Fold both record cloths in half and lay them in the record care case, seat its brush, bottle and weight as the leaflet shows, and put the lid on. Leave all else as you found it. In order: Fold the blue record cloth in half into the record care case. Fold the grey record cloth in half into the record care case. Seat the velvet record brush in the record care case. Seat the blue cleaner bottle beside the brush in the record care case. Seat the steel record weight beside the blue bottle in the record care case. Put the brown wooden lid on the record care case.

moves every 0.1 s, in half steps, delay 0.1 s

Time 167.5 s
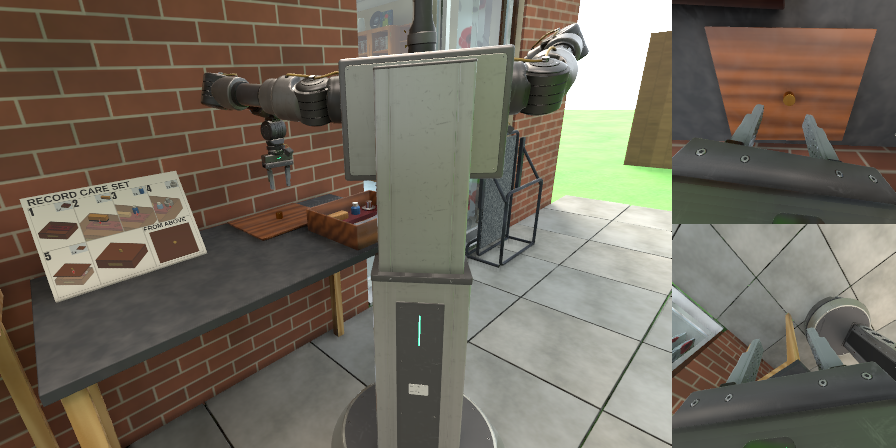C520 R633580584500600500521500402062e668483542 L439588597501600499408500462055e409497549

L480564505500532502500
L492574503e506534513
L498574500502506500500e503536510
L500560500e505536507
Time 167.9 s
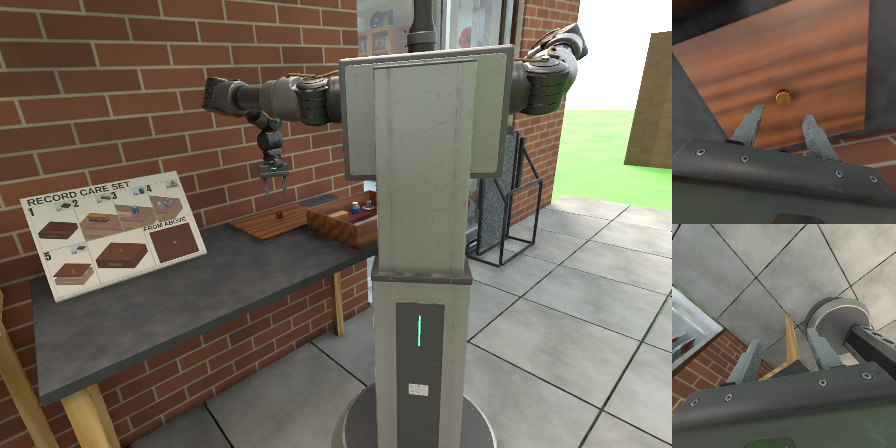C520 R633580584500600500521500402062e669483542 L435600598500600499402500480055e411503551

L500540498
L500518500
L500506500
L502500500
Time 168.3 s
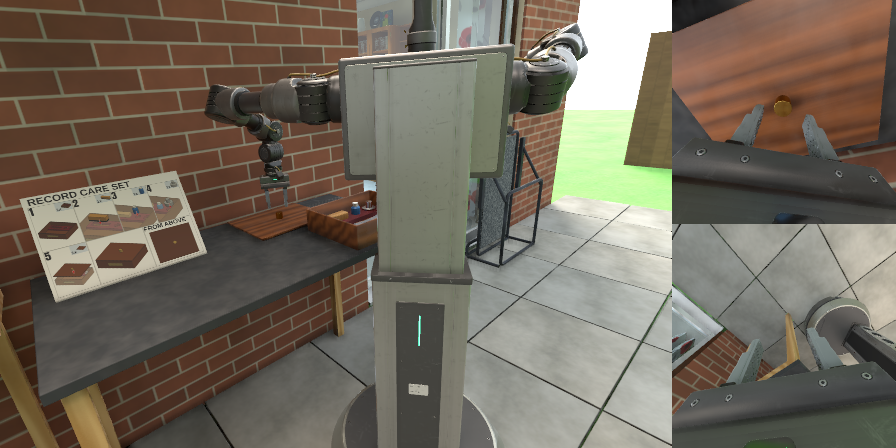C520 R633580584500600500521500402062e668483542 L435607598500600500402500480055e411506552

hold
hold
L500510500
L502524500
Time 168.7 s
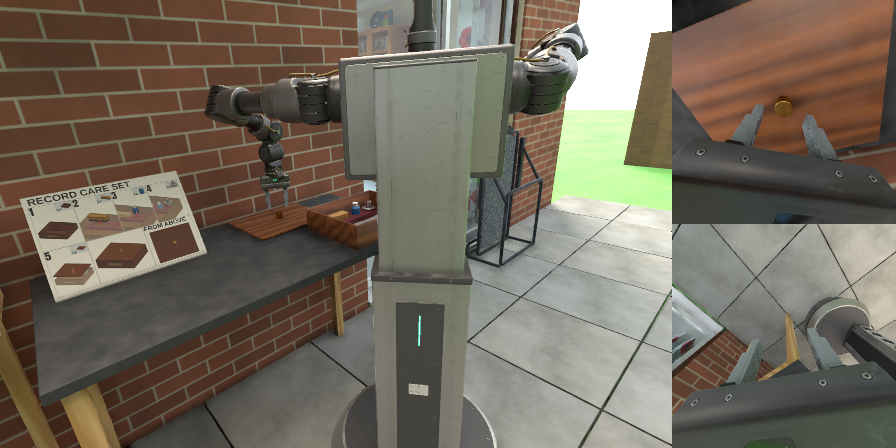C520 R633580584500600500521500402062e668483542 L435607598500600500402500480055e411506552

L502540498
L502546500
L502540500
L500526500500500500460
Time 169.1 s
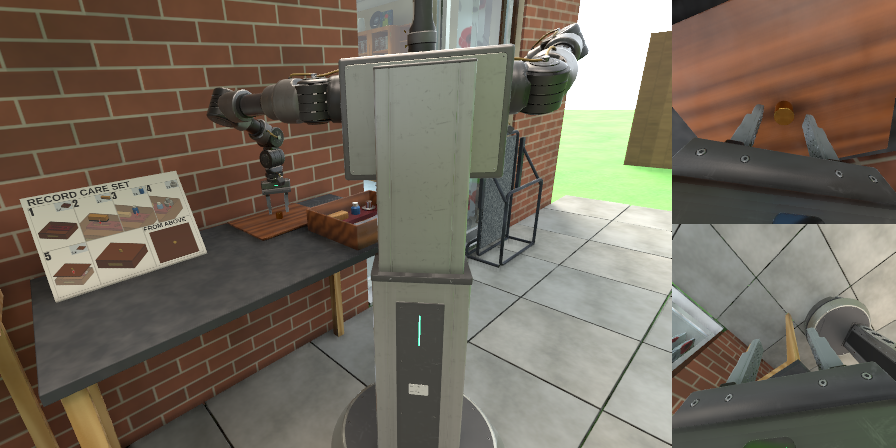C520 R633580584500600500521500402062e668483542 L436615598500600500402500480055e413510554

L500512500500500500460
L500506498500500500460
L502502500500500500460
L500500500500500500463
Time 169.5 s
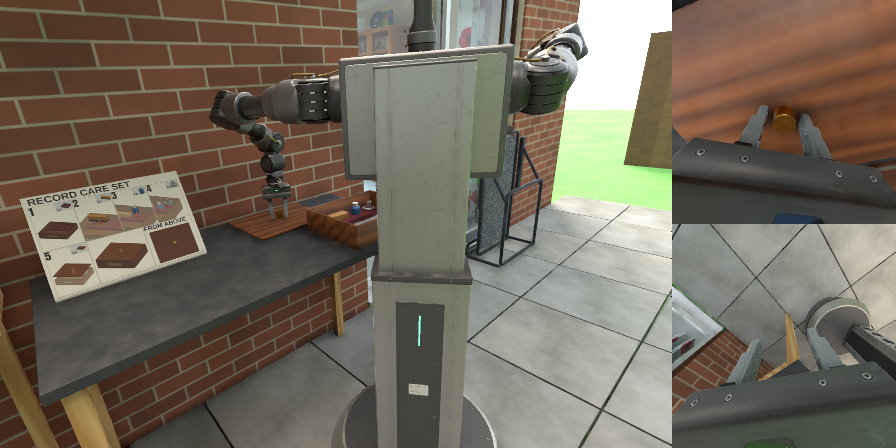C520 R633580584500600500521500402062e668483542 L436618597500600500402500480030e413511555

hold
hold
L500488500
L500472500
L502444500
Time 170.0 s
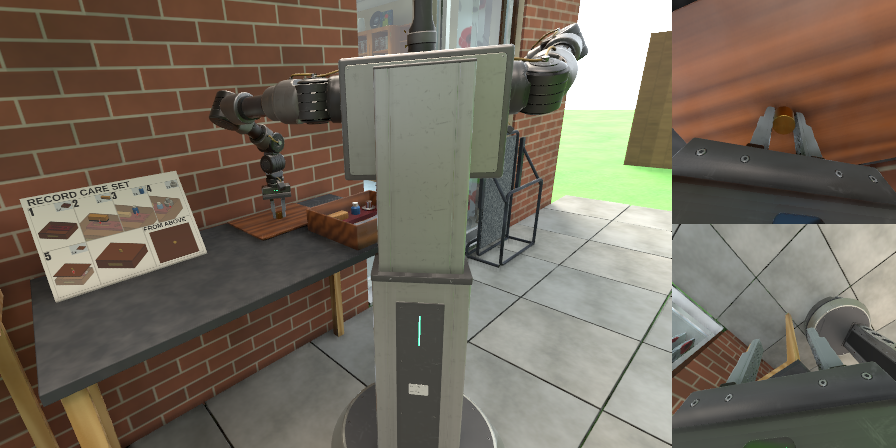C520 R633580584500600500521500402062e668483542 L435616597500600499402500480027e413510554

L504420499
L504394499
L508384497
L521394493
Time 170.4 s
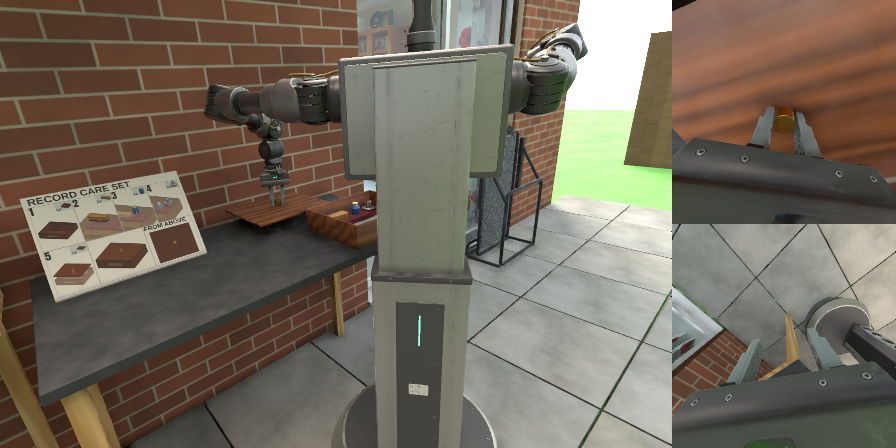C520 R633580584500600500521500402062e668483542 L436599597500600500402500480027e409504550

L538416486
L564442479
L584464469502502498500
L604482463
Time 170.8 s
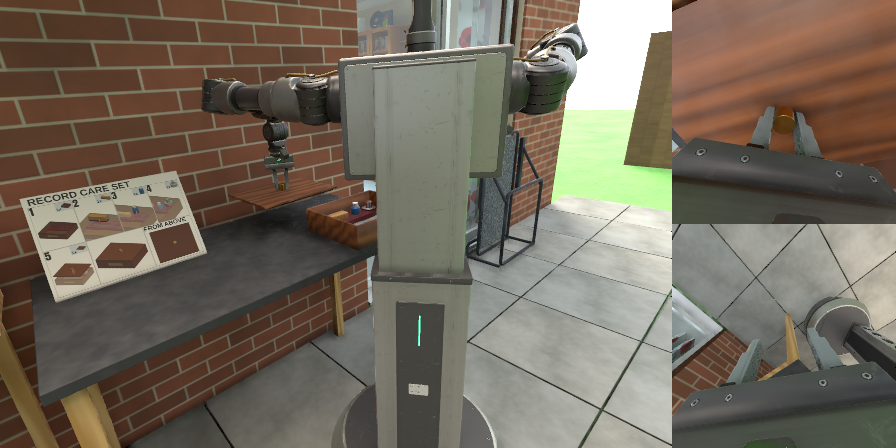C520 R633580584500600500521500402062e668483542 L447587594500600500402500480027e410500550

L611490460e534488541
L615494459498504500500e551478557
L615496459e562472564
L615496459e570474567
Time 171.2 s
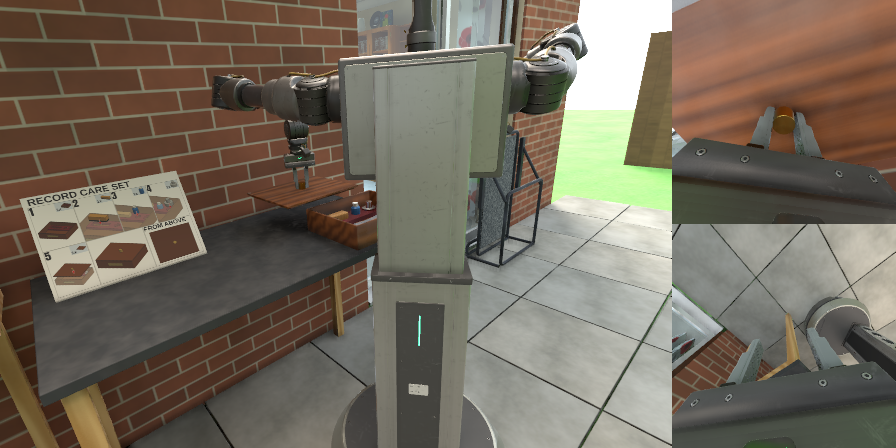C520 R633580584500600500521500402062e668483542 L468587586500600500402500481027e418497560

L615494459e579480567
L615494457500502498500e584486567
L615496457e597488567
L613496457e604490564
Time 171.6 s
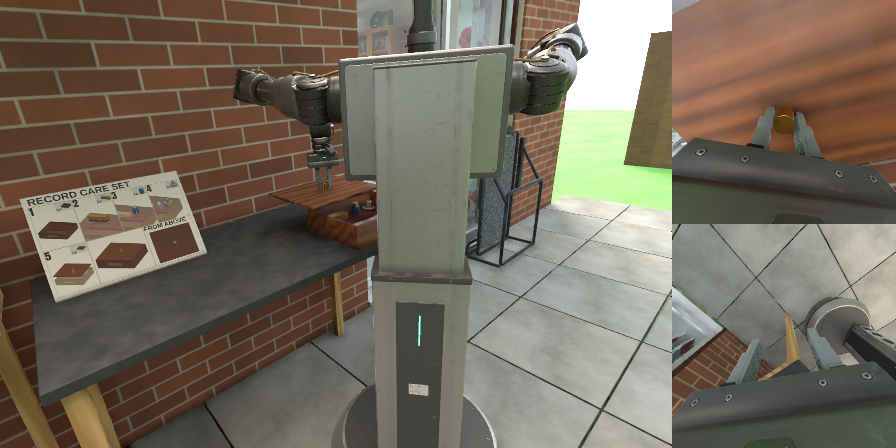C520 R633580584500600500521500402062e668483542 L490586579500600500402500481027e434494573

L613496459500504500500e616492562
L609500460e621494555
L601506461e618502545
L584514468e598510532
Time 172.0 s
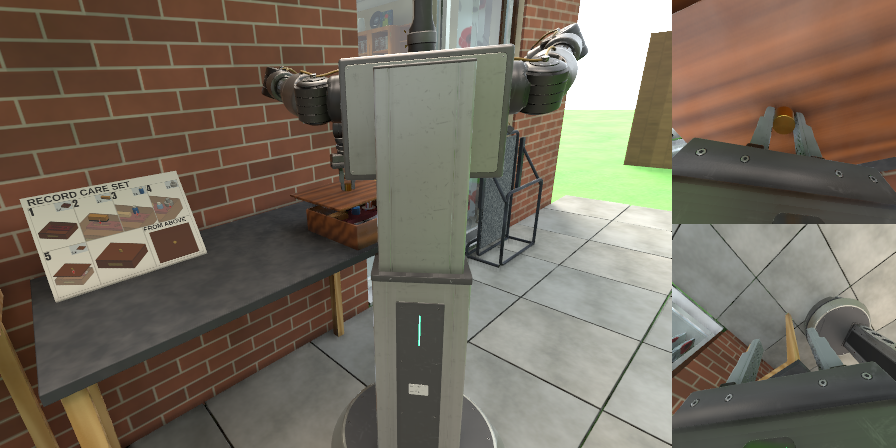C520 R633580584500600500521500402062e668483543 L511587572500600500402500483027e457493584

L561520475e576520521
L532522487e542520512
L515518494e519516507
L502512498e506512501
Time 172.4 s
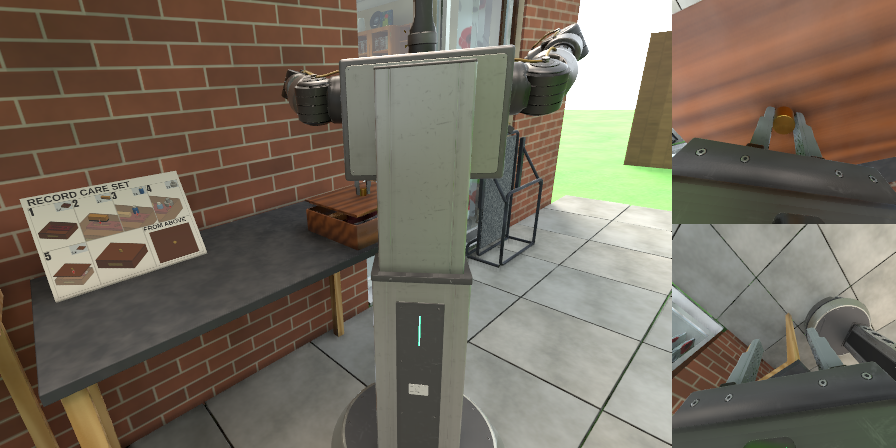C520 R633580584500600500521500402062e668483542 L519592568500600500401500483027e468497587

Le502502500
hold
hold
hold
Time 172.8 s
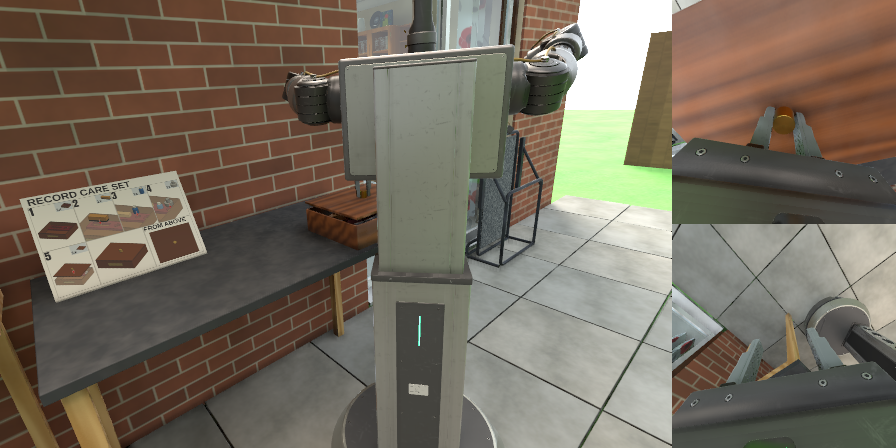C520 R633580584500600500521500402062e668483542 L519593568500600500401500483027e468498587

L500498498500502500500
L500502498500504500500
L502506498
L502508498
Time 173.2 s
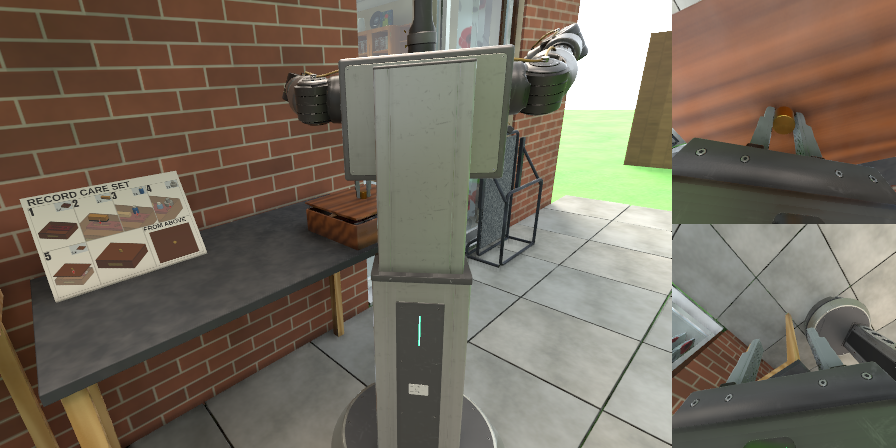C520 R633580584500600500521500402062e668483542 L519594568500600500401500485027e468499588

L502508498
L500508498
L500508498
L500508500
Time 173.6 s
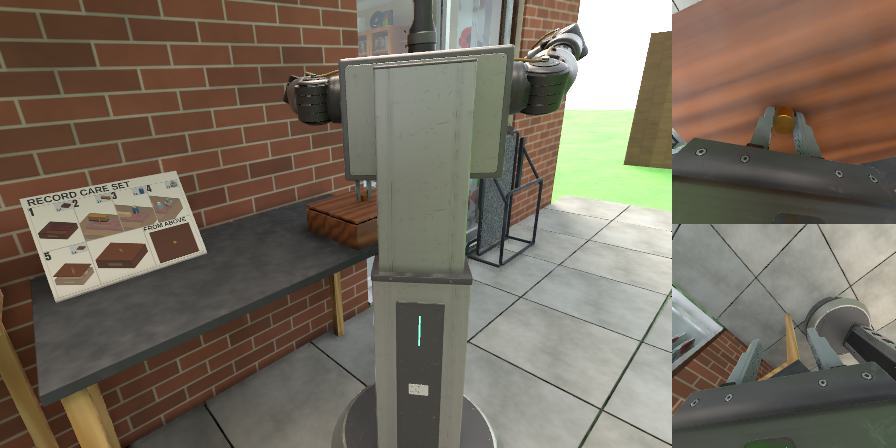C520 R633580584500600500521500402062e668483542 L519597568500600500401500485027e469502588

L500508500
L500506500
L500502498
hold
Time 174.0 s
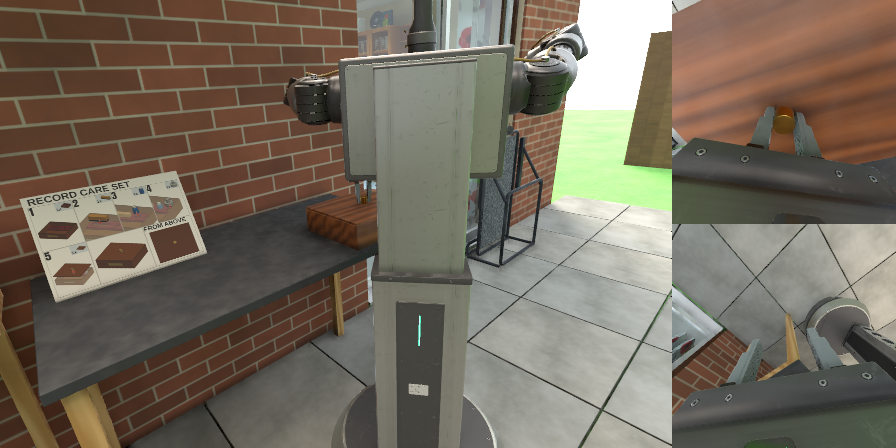C520 R633580584500600500521500402062e668483542 L519598568500600500401500485027e469503588

hold
L500496500500500500500
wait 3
L500500500500500500523
hold
hold
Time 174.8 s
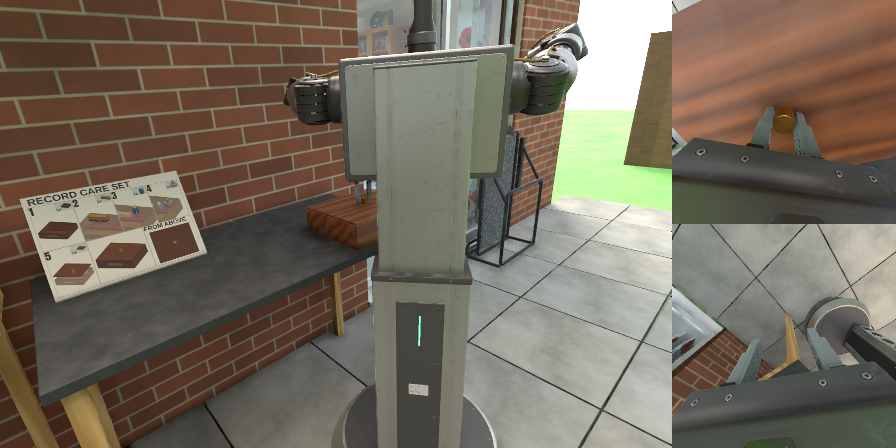C520 R633580584500600500521500402062e668483542 L519598568500600500401500485034e469503588

hold
L500500498500500500508
L500490498
L500474498502500500519
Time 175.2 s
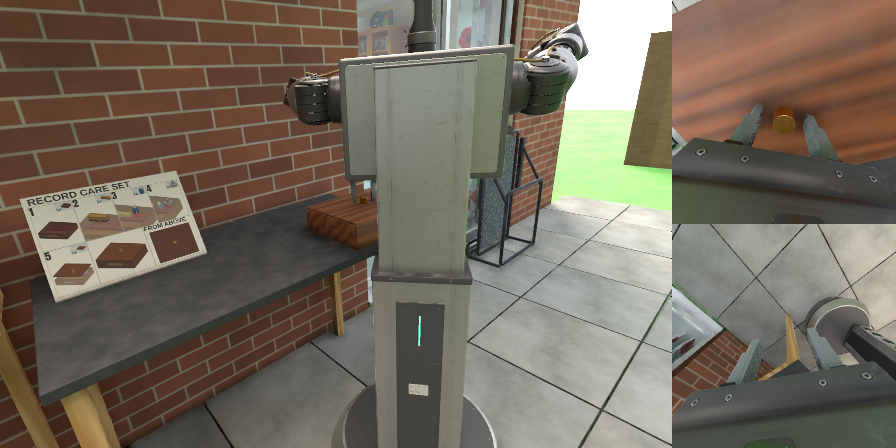C520 R633580584500600500521500402062e668483542 L519598568500600500401500485058e469503588

L501446504
L502424512500500500520
L505414534e486416486
L508418557500500500514e487408482
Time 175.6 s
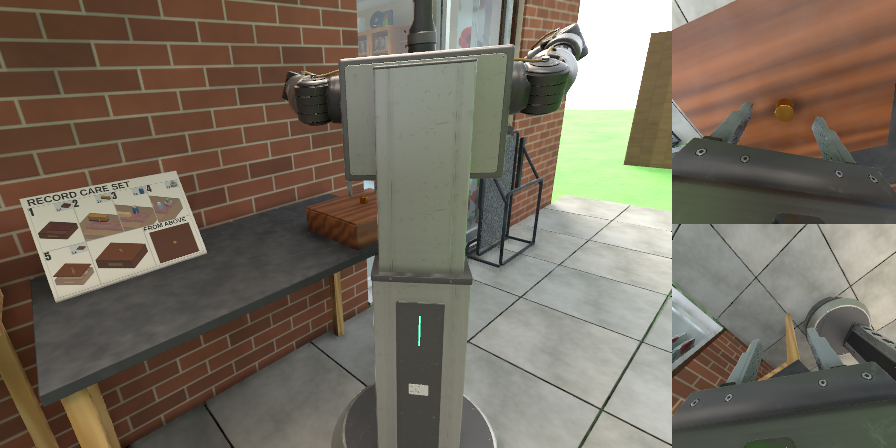C520 R633580584500600500521500402062e668483542 L520587570500600500401500485092e467492586

L509428577e489422481
L512438585500500500505e492446485
L509454574e499468490
L508468551
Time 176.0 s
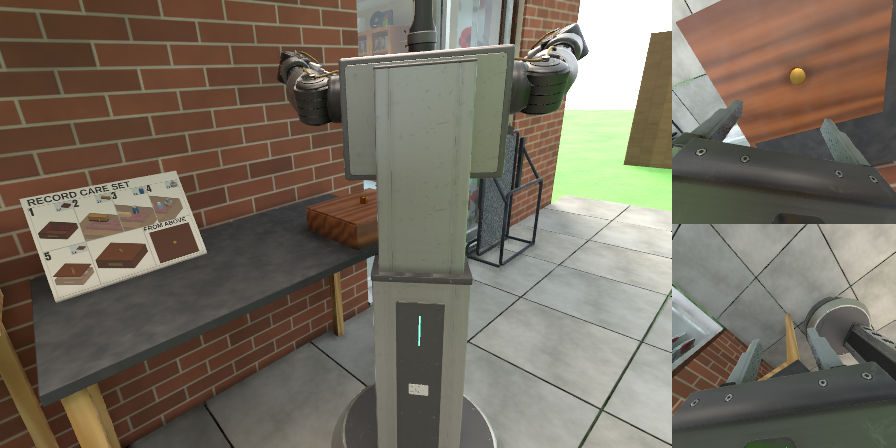C520 R633580584500600500521500402062e668483542 L522574584500600500401500485110e465480583

L504482528
hold
hold
hold
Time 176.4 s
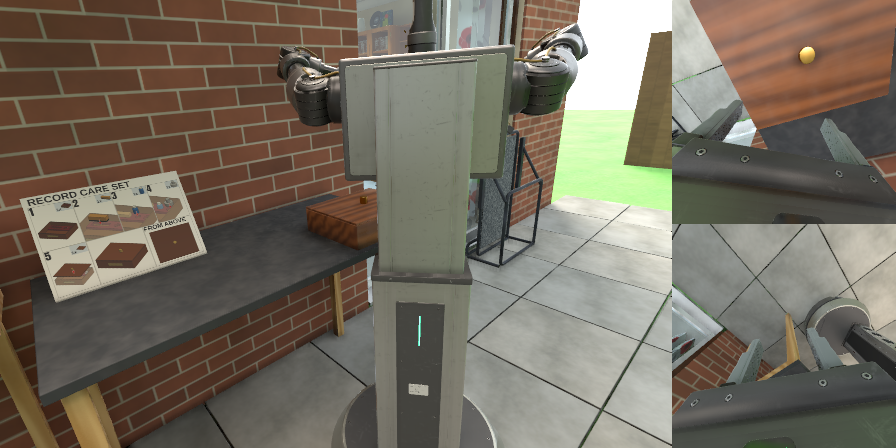C520 R633580584500600500521500402062e668483542 L522571589500600500401500485110e466478583

hold
hold
L500500500
hold
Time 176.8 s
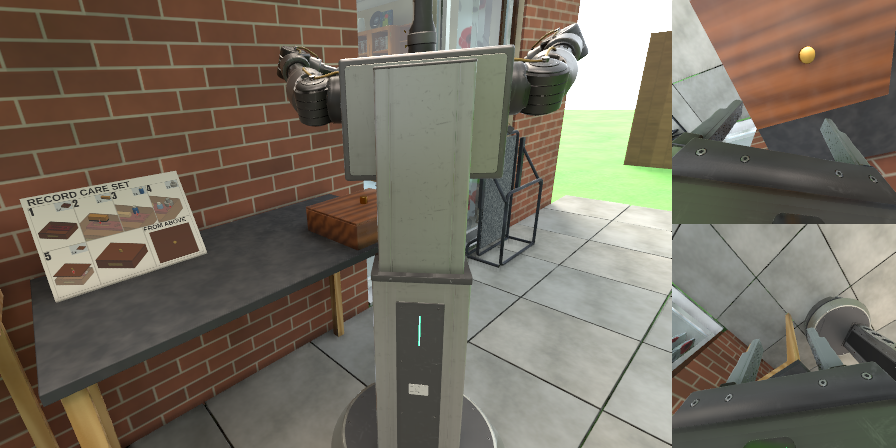C520 R633580584500600500521500402062e668483542 L522571589500600500401500485110e466478583

hold
hold
hold
hold
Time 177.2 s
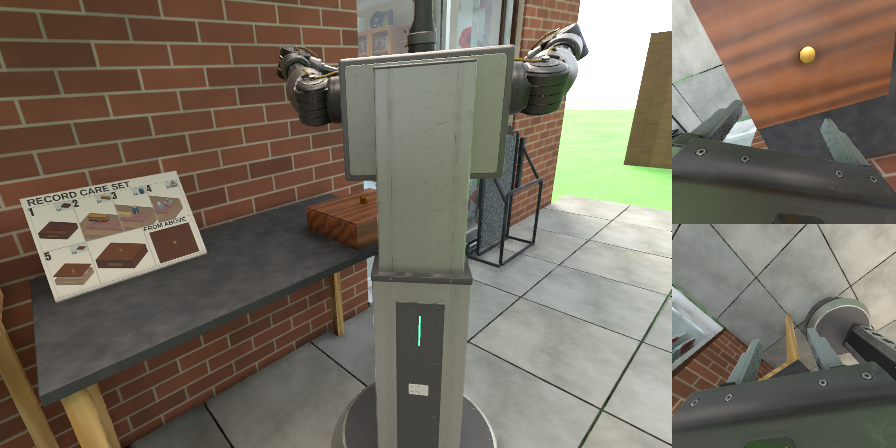C520 R633580584500600500521500402062e668483542 L522571589500600501401500485110e466478583

done
